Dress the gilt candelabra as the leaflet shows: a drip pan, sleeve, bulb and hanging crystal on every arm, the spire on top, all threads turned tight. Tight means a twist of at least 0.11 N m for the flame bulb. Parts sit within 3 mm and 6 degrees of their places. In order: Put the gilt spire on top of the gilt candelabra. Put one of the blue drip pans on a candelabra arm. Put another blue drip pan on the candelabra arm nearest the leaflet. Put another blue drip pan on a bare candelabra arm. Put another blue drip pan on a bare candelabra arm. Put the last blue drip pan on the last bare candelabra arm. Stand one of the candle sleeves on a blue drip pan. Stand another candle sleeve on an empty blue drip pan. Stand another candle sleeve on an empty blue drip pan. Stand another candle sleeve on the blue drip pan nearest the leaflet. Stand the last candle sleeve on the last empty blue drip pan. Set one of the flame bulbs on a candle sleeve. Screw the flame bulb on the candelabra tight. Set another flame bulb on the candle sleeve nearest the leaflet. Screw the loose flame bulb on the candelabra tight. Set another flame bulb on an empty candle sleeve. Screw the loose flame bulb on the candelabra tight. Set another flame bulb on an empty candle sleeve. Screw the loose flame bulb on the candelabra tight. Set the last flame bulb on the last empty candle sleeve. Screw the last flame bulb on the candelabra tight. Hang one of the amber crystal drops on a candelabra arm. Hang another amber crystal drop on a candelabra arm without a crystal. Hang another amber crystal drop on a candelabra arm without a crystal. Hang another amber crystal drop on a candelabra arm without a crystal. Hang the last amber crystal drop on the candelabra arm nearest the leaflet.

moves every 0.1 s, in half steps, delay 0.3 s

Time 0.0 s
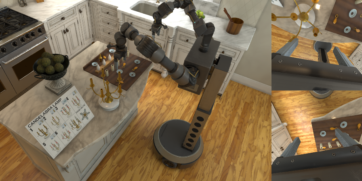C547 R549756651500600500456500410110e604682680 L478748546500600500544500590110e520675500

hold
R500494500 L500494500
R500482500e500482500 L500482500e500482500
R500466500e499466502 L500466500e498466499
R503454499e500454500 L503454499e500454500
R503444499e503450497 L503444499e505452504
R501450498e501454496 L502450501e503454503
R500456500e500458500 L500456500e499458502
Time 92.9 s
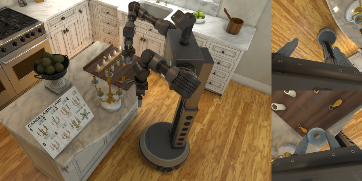C547 R489786598500600500584500554055e497693656 L511729448500600500495500600110e558655406

R489448399
R489446399
R491446397
R493448398e498458408
R495446399e506454405
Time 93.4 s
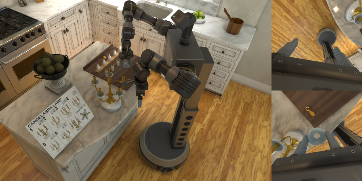C547 R486772571500600500584500554055e489682631 L511729448500600500495500600110e558655406

R496450403e516446406
R496454408e519452414
R495462422e517468427
R496470437
R497480461
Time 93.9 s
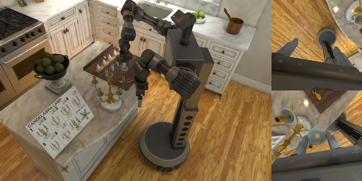C547 R484759545500600500584500554055e491670606 L511729448500600500495500600110e558655406

R498488476
hold
hold
hold
R500500500
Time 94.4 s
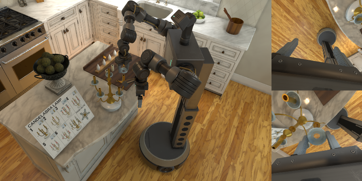C547 R484755537500600500584500554055e493667596 L511729448500600500495500600110e558655406

hold
R500506500
R500512500
R502522501
R501528503
R499534502
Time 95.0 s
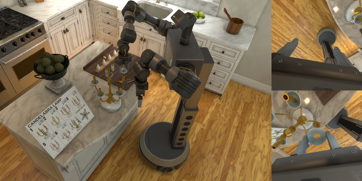C547 R484757537500600500584500554055e493668596 L511729448500600500495500600110e558655406

R500534500
R500528500
R500520500
R500512500
hold
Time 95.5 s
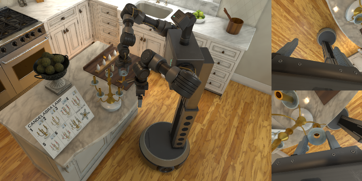C547 R484764537500600500584500554055e490674595 L511729448500600500495500600110e558655406

hold
hold
hold
R499506502
R499514502
R500526500
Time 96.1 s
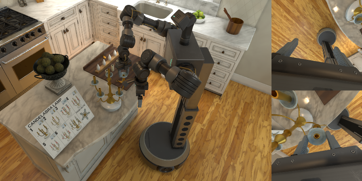C547 R484766537500600500584500554055e490675595 L511729448500600500495500600110e558655406

R500536500
R500546500
R500550500
R500544500e493526491
R500534500
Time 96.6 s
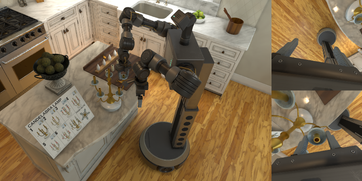C547 R484775538500600500584500554055e488680594 L511729448500600500495500600110e558655406

R502520501
R501510503
R501504503
hold
R500500500
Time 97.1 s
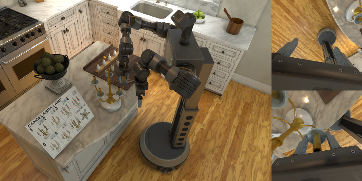C547 R484782538500600500584500554055e486685593 L511729448500600500495500600110e558655406

hold
hold
R500500500500500500519
hold
hold
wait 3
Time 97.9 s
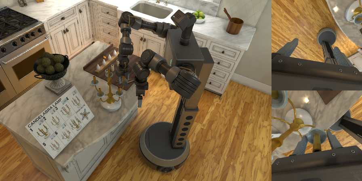C547 R484782537500600500584500554074e486685593 L511729448500600500495500600110e558655406

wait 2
R499494502
R499486502
R500474500
R501468503
R499464516
R496470537500500500496
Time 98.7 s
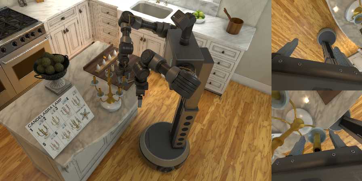C547 R484779538500600500584500554074e486683594 L511729448500600500495500600110e558655406

R490492560
R486514578500500500494e496502566
R483532591e495512576
R483540598
R483542602
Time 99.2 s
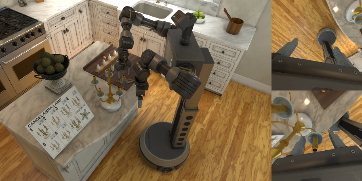C547 R482775549500600500584500554068e487680605 L511729447500600500495500600110e558656406

R482542606500500500495
R481540603
R480542605e515524586
R480540607
R480538607502500501496
